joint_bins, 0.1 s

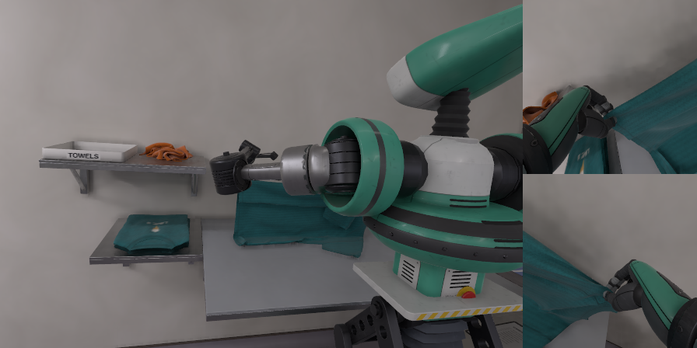R joints 54 37 -31 76 36 -59 17, 690 -305 1085, 28 0 -96, 96 1 28, 1, tips 15 43 123, 16 59 126, 4 58 125, -12 52 121, -28 54 109. L joints 71 48 -64 75 48 -47 32, 695 301 1088, 30 0 -95, -95 1 -30, 0, tips 17 -43 122, 21 -59 125, 5 -57 125, -12 -52 122, -28 -54 109. Torso joints 354. Base. Camera -484 514 1354, 95 -23 -19, -22 -97 9

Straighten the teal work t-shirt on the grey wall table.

122 133 128 136 128 129 132 0 128 128 128 128 128 128 128 128 128 128 128 128 128 128 128 124 132 128 135 125 129 133 0 128 128 128 128 128 128 128 128 128 128 128 128 128 128 128 128 128 128 128
